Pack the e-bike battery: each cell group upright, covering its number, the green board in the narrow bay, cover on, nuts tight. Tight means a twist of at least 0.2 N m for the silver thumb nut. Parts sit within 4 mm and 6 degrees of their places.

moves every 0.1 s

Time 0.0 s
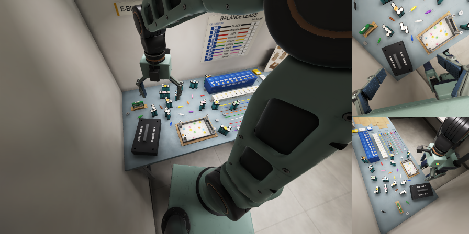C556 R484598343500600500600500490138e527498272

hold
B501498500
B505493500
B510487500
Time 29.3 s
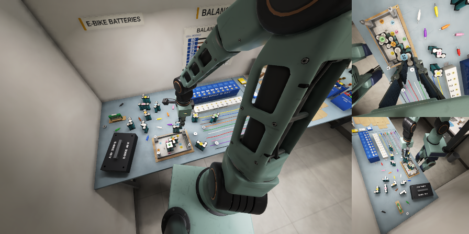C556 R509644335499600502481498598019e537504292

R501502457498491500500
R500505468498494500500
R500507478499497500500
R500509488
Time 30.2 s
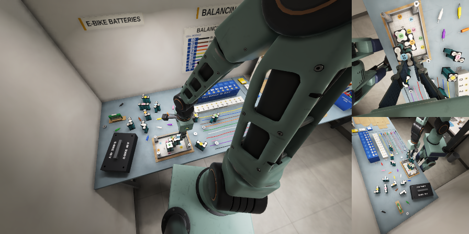C556 R509649322499600500474499597019e535502287

hold
R500504499
R501509498500499500500
R501513499
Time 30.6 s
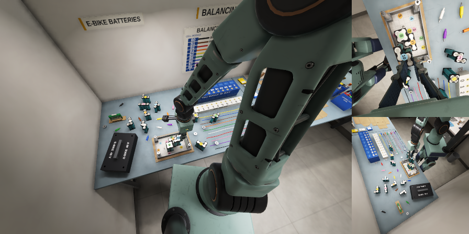C556 R509651321500600500473499596019e534503289

R500516500
R500519500
R500521499
R500519500
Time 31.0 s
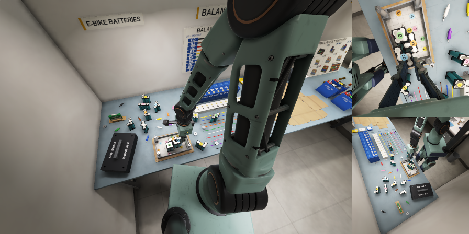C556 R509660321500600500473500596019e531507298

R499516500
R499515500
R499514501
R499512500
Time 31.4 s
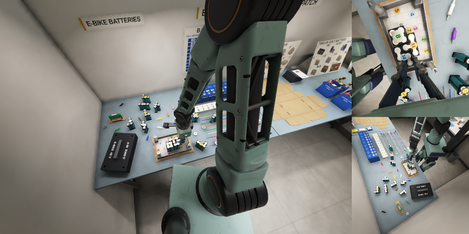C556 R509667321500600500473500596019e525511304

R500508500
R500503500
hold
hold
R500500500500500500510
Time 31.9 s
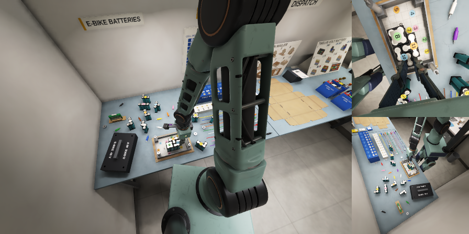C556 R509668321500600500473499596019e522513306

R500500500500500500505
hold
hold
hold
hold
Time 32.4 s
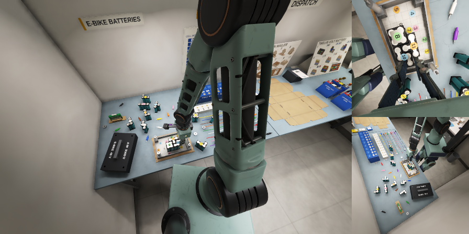C556 R509668321500600500473499596024e522513306

R500493500
R500485500
R499475501500499500500
R496470504500497500540
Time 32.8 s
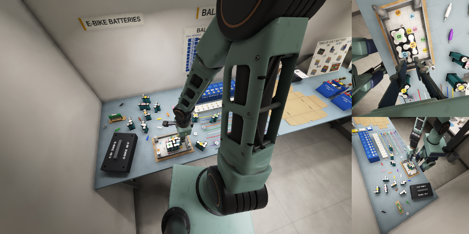C556 R508660322500600501472499596024e528509301

R487475514500492499540
R476484526500486498540
R466493535500482498540
R460498541501479498540
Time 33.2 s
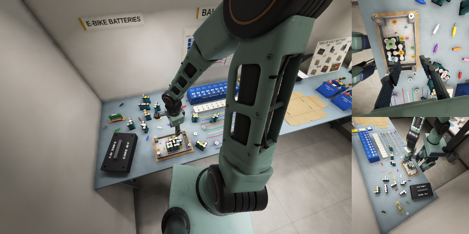C556 R499654332502600501455500589056e530508300

R458500543502477497539
R458501543502476497500
R459501543503475498500
R459501545504473498500
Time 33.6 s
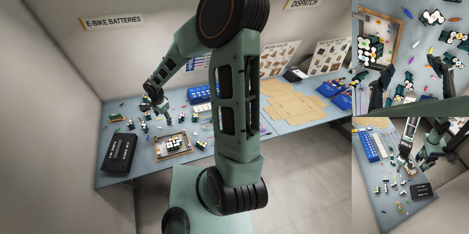C556 R481654351505600504426501567095e524518313

R459500543504473499500
R459500543504474499500
R459500543504475499500
R459501543504476499500
